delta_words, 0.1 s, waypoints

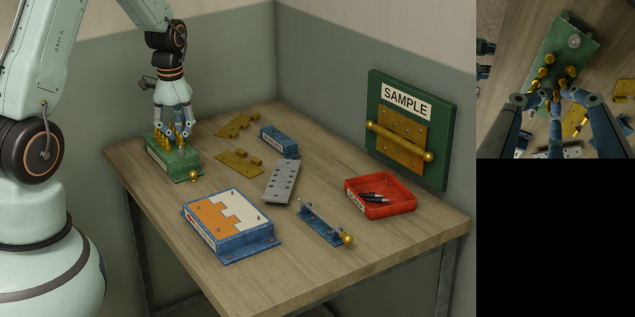R -191 650 1307, -1 100 0, 88 1 47, 14, tips 0 -14 147, 15 9 147, -12 7 147. Base. Camera 728, -3 49 87, 100 6 0

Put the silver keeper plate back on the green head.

R up 1 tipaway 0 open 1t500499499i499499499m499501500 B500500500
